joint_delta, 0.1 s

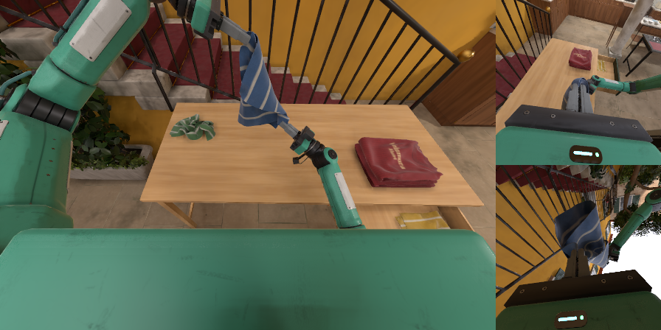R joints 6 17 -9 101 127 -43 -85, 598 -137 1156, 51 77 38, -85 50 14, 2. L joints 83 33 -57 95 111 -65 154, 615 9 1430, 7 -86 -51, -100 -8 -1, 3. Torso joints 829. Base. Head 0 57. Camera 125 0 1606, 54 0 -84, 0 -100 0

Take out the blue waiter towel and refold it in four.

R528573482512474483542503 L491518499493532476455497 T501 B500500500 E500500
